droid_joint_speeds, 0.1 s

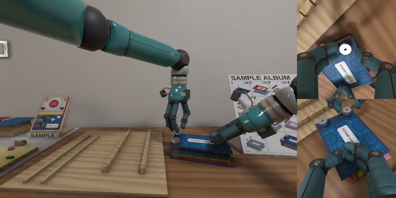R joints 80 13 -24 64 67 -68 47, 625 134 64, 14 76 -63, 98 -18 1, 0, tips 0 -5 145, 12 4 146, -12 3 145. L joints 111 54 -89 56 -77 81 13, 657 265 75, 1 -1 -100, 98 -21 1, 34, tips 0 26 145, 12 -25 146, -12 -24 146. Torso joints 400. Base. Head 36 4. Camera 172 53 213, 81 58 -8, 58 -81 0

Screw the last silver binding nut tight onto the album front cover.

[0.00, 0.00, 0.00, 0.00, 0.00, 0.00, 0.00, 1.00, 0.000, 0.000, 0.000, 0.000, 0.000, 0.000, 0.000, 0.000, 0.000, 0.04, -0.02, -0.08, -0.04, 0.05, 0.01, 2.11, 0.73, 0.000, 0.000, 0.000, 0.000, 0.000, 0.000, 0.000, 0.000, 0.000, 0.000, 0.000, 0.000, 0.00, 0.00, 0.00]
